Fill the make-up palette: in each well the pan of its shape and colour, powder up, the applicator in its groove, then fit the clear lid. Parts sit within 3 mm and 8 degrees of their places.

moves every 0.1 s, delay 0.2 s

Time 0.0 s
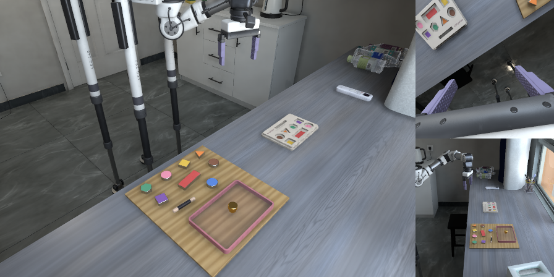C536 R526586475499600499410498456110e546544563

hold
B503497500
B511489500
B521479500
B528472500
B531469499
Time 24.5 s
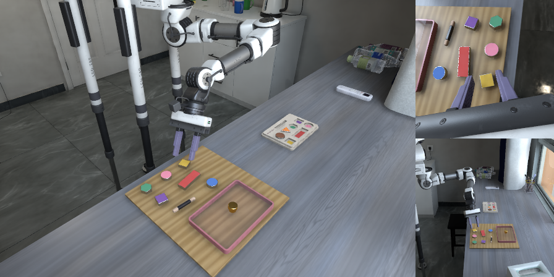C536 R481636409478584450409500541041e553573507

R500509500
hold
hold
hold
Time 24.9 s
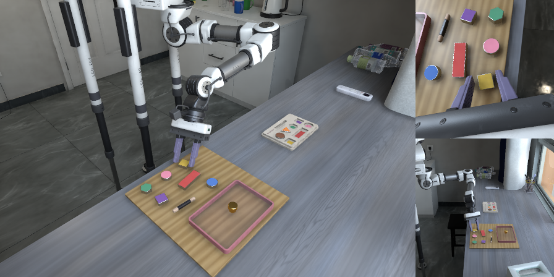C536 R481640409478584450409500541041e553575506

R500500500499501500481
hold
R500500500500500500500
hold
hold
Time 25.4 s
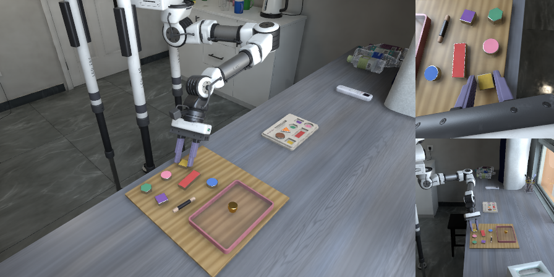C536 R481640409477583449409500542027e553575507

hold
R500500500500500500494
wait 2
R503492501500499500500
R507484502500497500500
R516480505500493500500
R526479509500490501500
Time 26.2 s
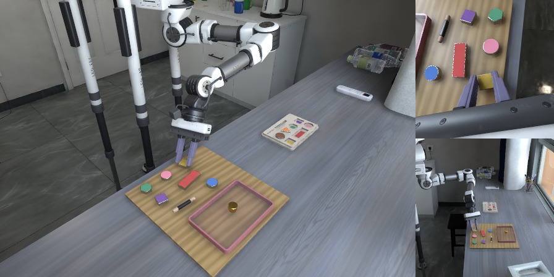C536 R482638409478583449408500540027e554573508

R537480512500486500500
R543484514500483500500
R546488515500481500500e507485531
R547492515500481500500
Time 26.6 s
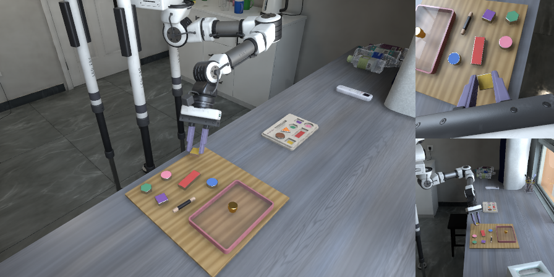C536 R493630413485583446404500527027e556569516

R548494515500481500500
R548496515500481500500
R547497516500481500500
R547499516501481499500
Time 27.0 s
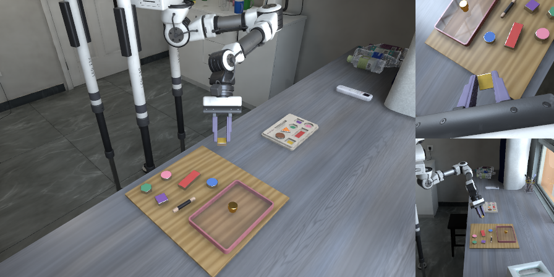C536 R516625420502583444400500495027e560564532

R547501516500481499500
R547502517500481500500
R547503517500481500500
R547505517500482500500
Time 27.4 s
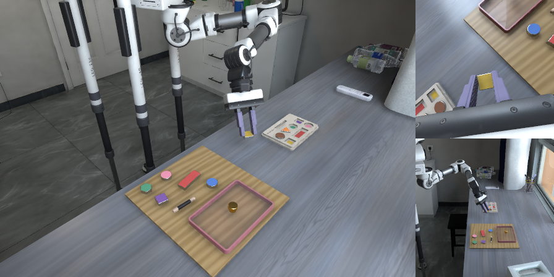C536 R534625426516583447404500471027e560563540

R547508516500482500500
R546511516500482499500
R539514514500484499500
R531516512500487500500
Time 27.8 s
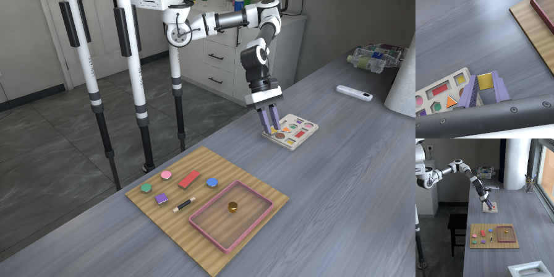C536 R557628434531583455418499443027e561565548

R520516508500491500500
R511514504
R504508501500498500500e500501497
R501502500
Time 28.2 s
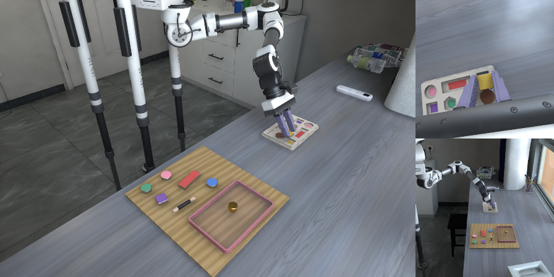C536 R569635438539583460429500429027e561569550

hold
hold
R501501500
R502503499
R503504497
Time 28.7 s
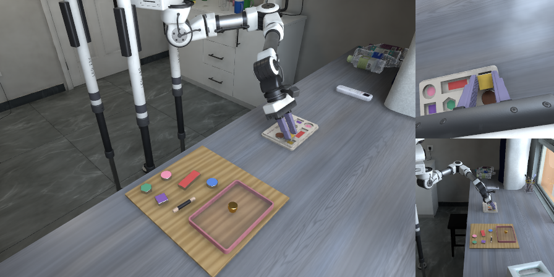C536 R569636438539583461430500429027e561568549

R503504497500501500500
R502503498
R501503499
R500503500
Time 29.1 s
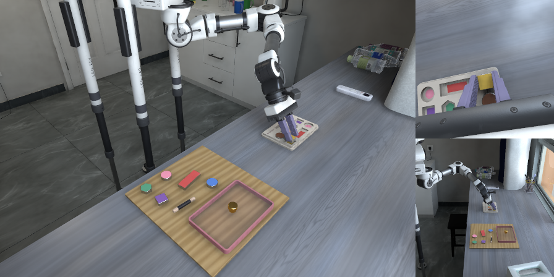C536 R570638438539583461430500429027e562569549

R500503500
R500503500
R500503500
hold
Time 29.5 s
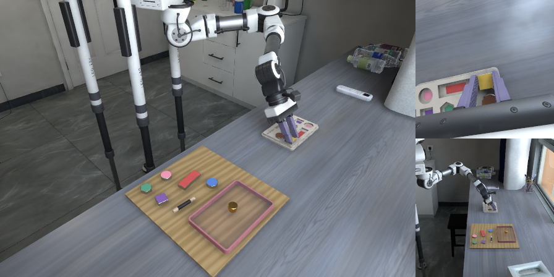C536 R571639437539583461429500429027e562570548

hold
hold
R500500500500500500510
R500500500500500500508
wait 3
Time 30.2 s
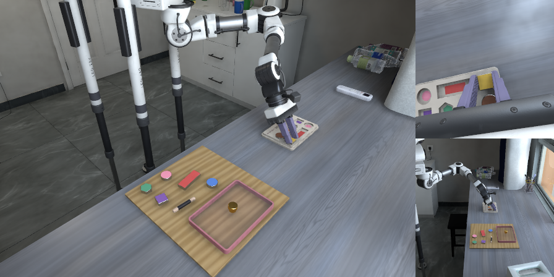C536 R571640437539583461429500429027e562571548

hold
R500497500
R500490500
R500487500
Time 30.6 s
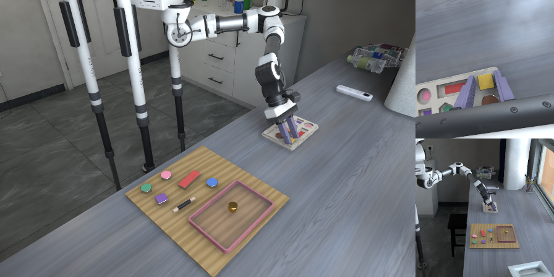C536 R571639437539583461429500429035e562570548

R500492500
hold
hold
R496494498500500500540
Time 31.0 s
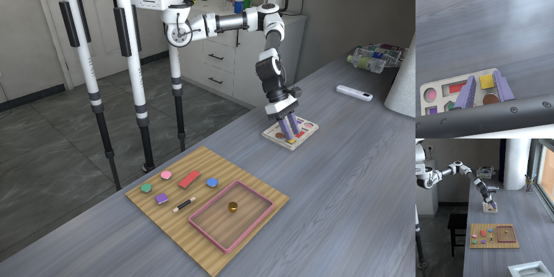C536 R571636437539583461429500429035e561569549

R491488496500499500540
R483485491500499499540
R474486486500499499540
R466488481500498500540
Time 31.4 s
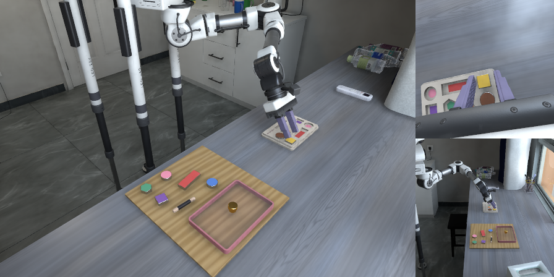C536 R567632435540583461430500429035e561566546

R460489478500498500539
R456491477500498500500
R455493476500498500500
R456495476500498499500
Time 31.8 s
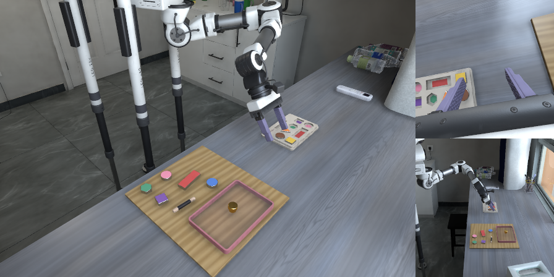C536 R550627427541583462432500427075e560564532

R456496476500498499500e487494456
R455497476500497500500
R455498476499497500500
R455500475499498500500
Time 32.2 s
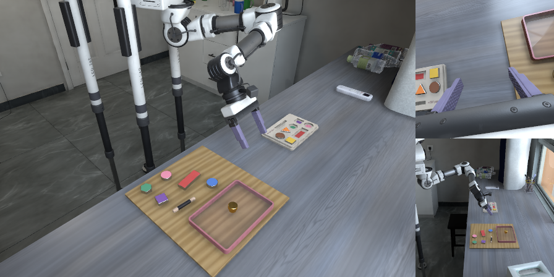C536 R530625416543583464435501424087e554562513

R455501476500498500500
R455502476500498500500
R456503476500498500500
R457505476499498500500
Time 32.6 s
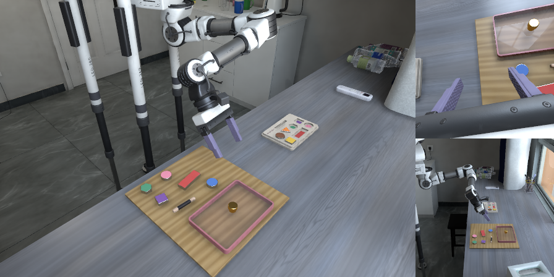C536 R511625406544583465437500422087e544563494

R458507477499498499500
R463509481
R471511485500499500500
R482512490
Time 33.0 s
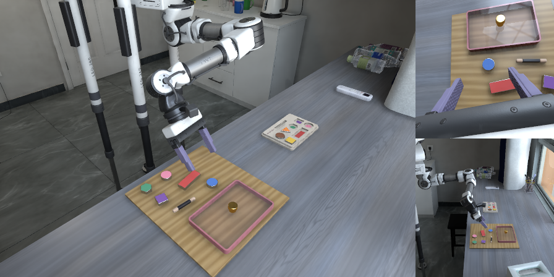C536 R493629396546582466440501420087e531566479

R490511494
R495507498
hold
R500500500
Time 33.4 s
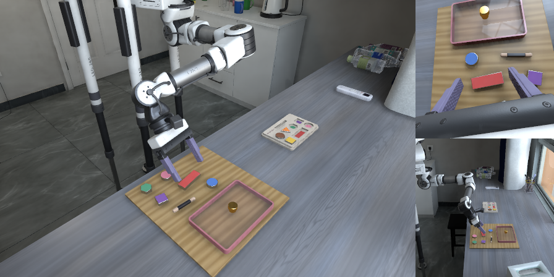C536 R487633393546582466440501420087e526569474

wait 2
R502504500
R503509499
R502512499
R501513499
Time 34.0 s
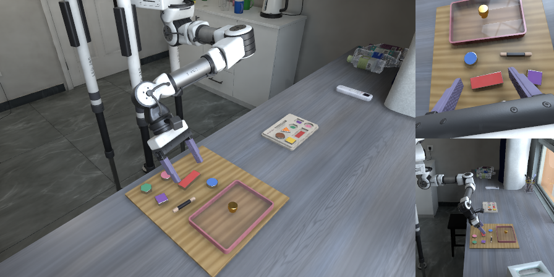C536 R487634393546582466440500420087e526569474

R501512500
R500510500
R500505500499499500500
hold
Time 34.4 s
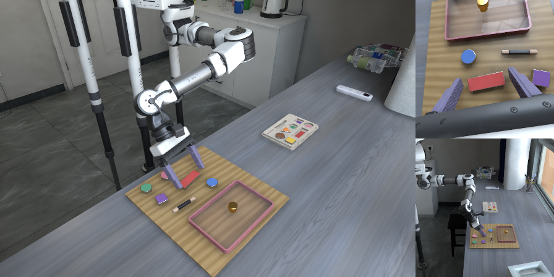C536 R488639393546582466440501420087e526572474

R500500500500500500500
hold
R500500500500500500480
hold
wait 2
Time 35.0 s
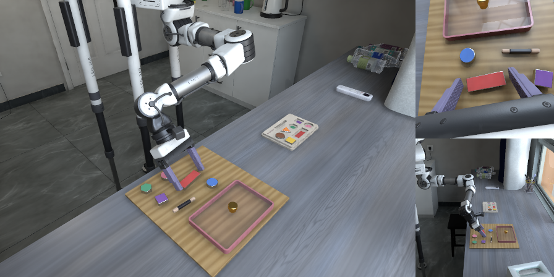C536 R488640393546582466441500419087e526573474

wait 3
R500500500500500500494
hold
hold
R503493501
R506485504
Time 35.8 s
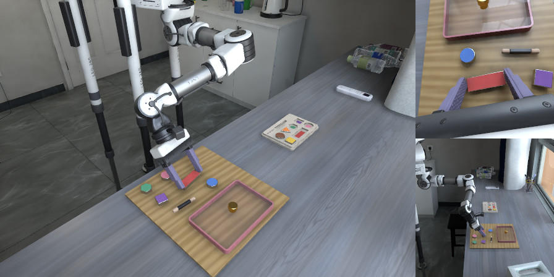C536 R488640393546582466441500419071e526573474

R515480510500501500500
R524480515
R533482521501501500500
R540485525501502500500
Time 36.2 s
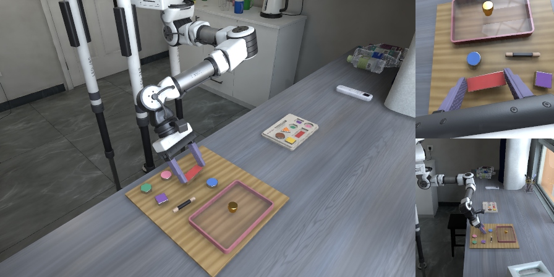C536 R491635395546582465440500420071e530570477

R544488527
R545491528500501500500
R545493529500502500500
R545495529500502500500
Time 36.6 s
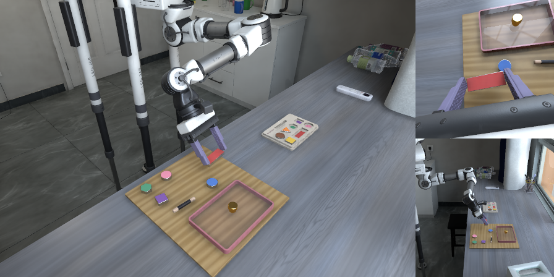C536 R510627407545582465438500421071e546564496

R545496528501502500500e521492548
R545498528501502500500e517492548
R545499529
R545500529500501500500
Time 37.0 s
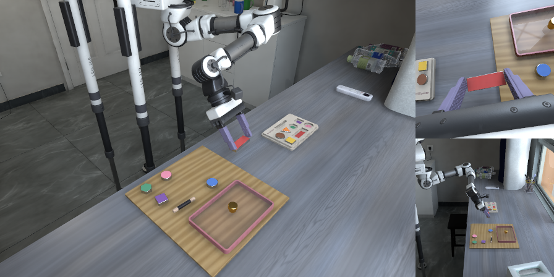C536 R530625419544582463436500424071e555561518

R545502528500502500500
R545503528500502500500
R545504528500502500500
R545506528500502499500
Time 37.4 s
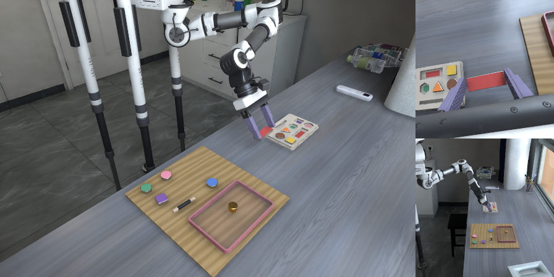C536 R550626431542582462434500425071e560561539

R544509528500502499500
R542511527500502500500
R537513523
R529514518500501500500e498506520
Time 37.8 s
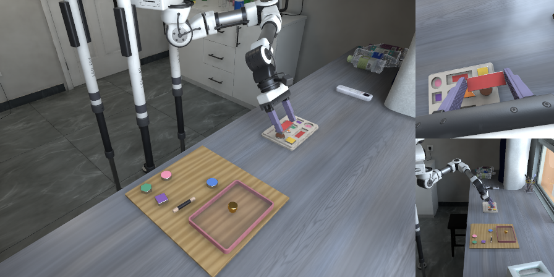C536 R569629443542582461431500427071e560564557

R518515512e499506511
R510513506e500506505
R504508502
R501503501
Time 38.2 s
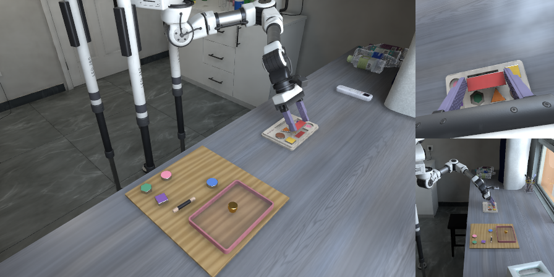C536 R580635450541582460430500428071e560567563

hold
hold
hold
R502501498
R503502497
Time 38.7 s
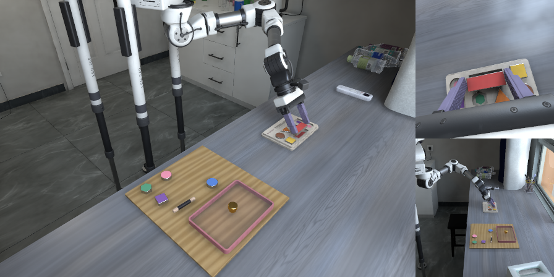C536 R581636451541582460430500428071e560568563

R503503497
R503503497
R502503498
R500503500
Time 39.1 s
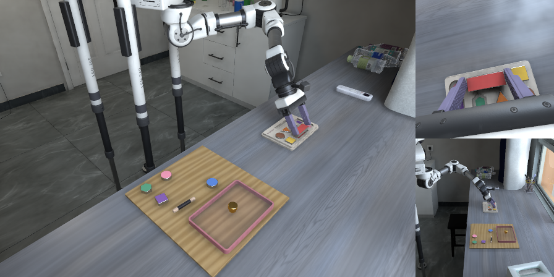C536 R582638449541582460430500428071e560569561

R500503500
R500503500
R500504500
hold
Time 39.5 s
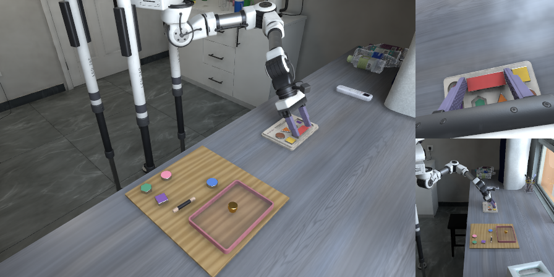C536 R582639449541582460430500428071e560570561

hold
R500500500
hold
hold
R500500500500500500510
R500500500500500500508
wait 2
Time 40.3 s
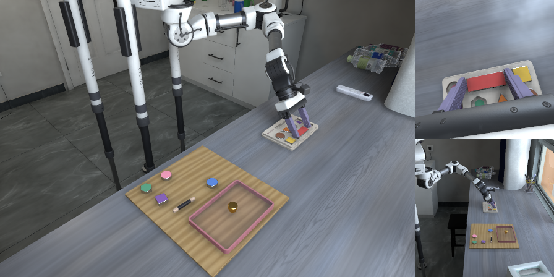C536 R582640449541582460430500428071e560570561

hold
hold
R499496500
R499488500
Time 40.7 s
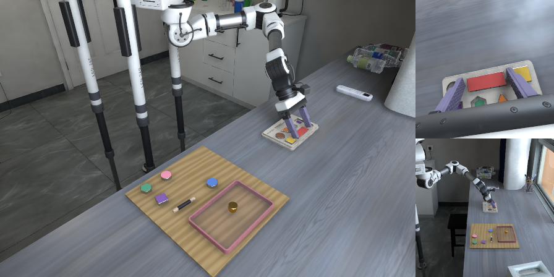C536 R582640449541582460430500428079e560570561

R500487500
hold
hold
R500500500
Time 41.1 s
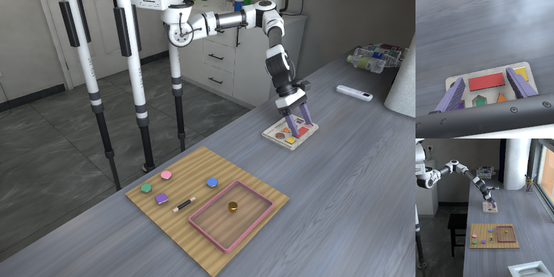C536 R582636449541582460430500428079e560568562

hold
hold
R496495498500501500467
R490489495
R480487491500502500500
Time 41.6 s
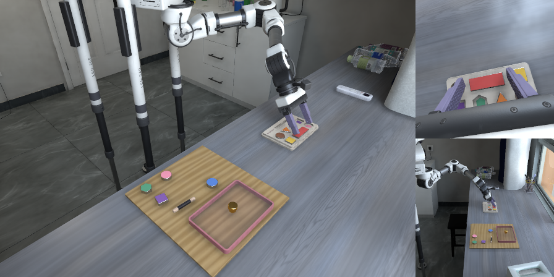C536 R582636449541582460430500428079e560568562

R471487486500504500500
R463489482500505500500
R457490479500505500500e501490477
R453492478500505500500
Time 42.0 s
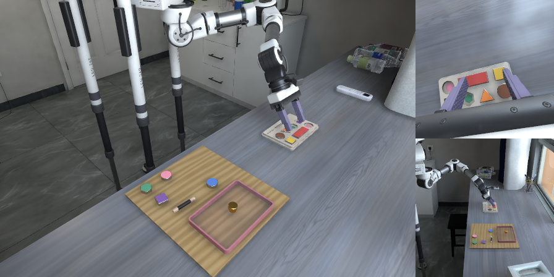C536 R570629443539582458426500432052e560564557

R452493477501506500500
R452495477501506501500
R452496477500506501500
R452497477500506500500
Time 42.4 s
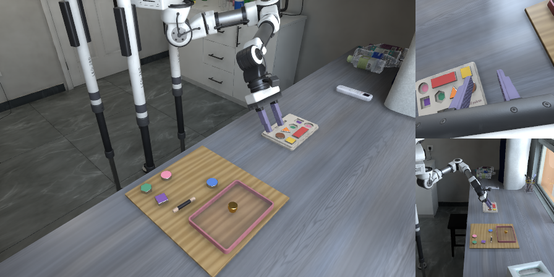C536 R549626434535582455421500439046e560561543

R451498478500506500500
R451498477500506500500
R452499477500506500500
R453500477500506500500e488498459
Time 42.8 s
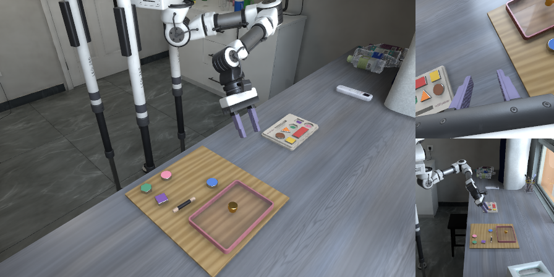C536 R528625424531582452416500446046e558561527

R452500477500506501500e486498460
R451500477500506500500
R452501477500506500500
R452503478499505500500
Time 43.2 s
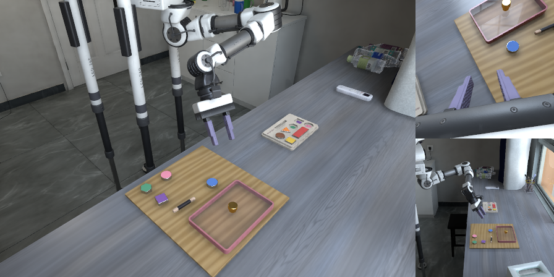C536 R509625415527583450412500453046e554561513

R452504478499505500500
R452505478500506501500
R455507478500506501500
R461509481500505500500
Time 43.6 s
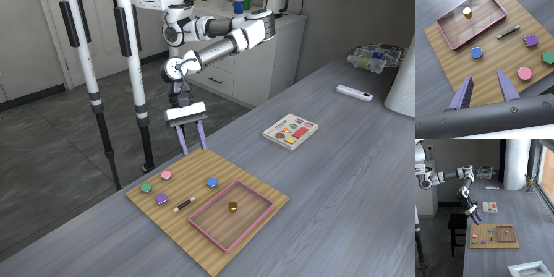C536 R488627405523582448408500460046e545562495

R468510485500504500500
R478511490500503500500
R488511495
R495507498
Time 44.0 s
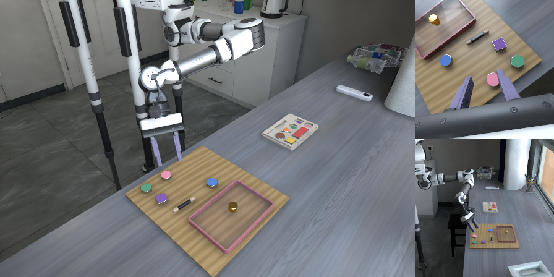C536 R472631398519583447406500466046e535566482

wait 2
R500500500
R500501500
R501507499
R501513498
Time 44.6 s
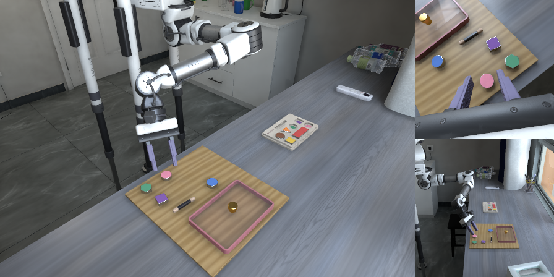C536 R470633397519583447406500467046e532568480

R501516498
R500514499499501500500
R500509500
hold
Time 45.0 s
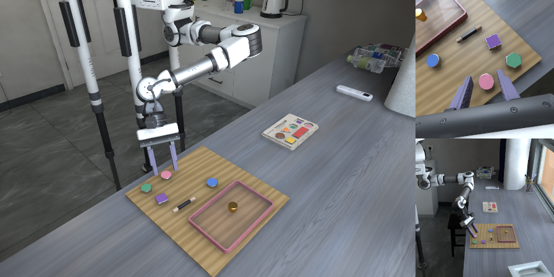C536 R470639397519583447406500467046e532571479

hold
hold
R500500500500500500480
hold
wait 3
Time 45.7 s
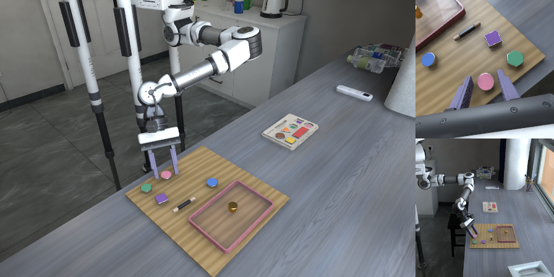C536 R470640397518582446405500468046e533572479

hold
hold
R500500500500500500494
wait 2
R503493502500499500500
R507485504500498500500
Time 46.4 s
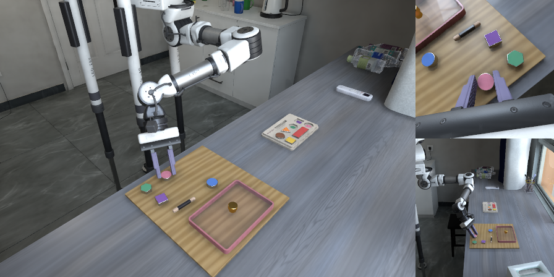C536 R470640397518582446405500468031e533572479

R517481509500495500500e510485512
R528482514500492500500
R537483520500490500500
R544485523501488500500
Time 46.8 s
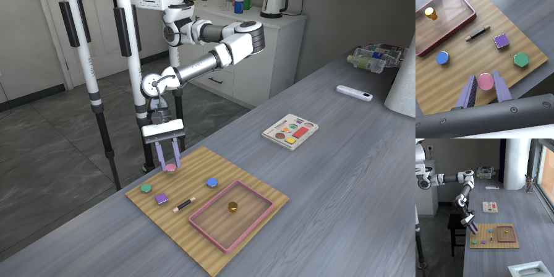C536 R478633400522582447408500461031e537567484

R548489525501487500500
R548491526500487500500
R549493527500486500500
R549495527500486500500
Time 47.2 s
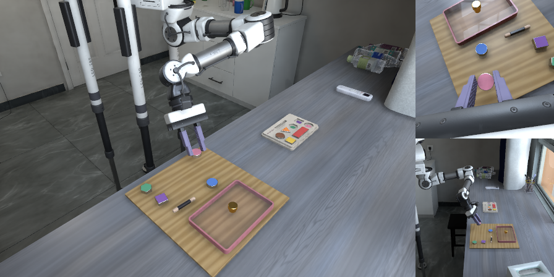C536 R498628411531582452417499445031e547563498

R549496526500486500500e515491535
R548497526501487500500e513493534
R549497527501487499500e512495535
R549498527500487499500e511496536
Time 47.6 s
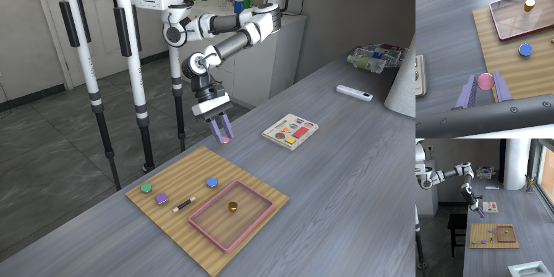C536 R516626421539582459428499431031e553561510

R549499527500486500500
R548500527500486500500
R548502527500486500500
R548502527500487500500
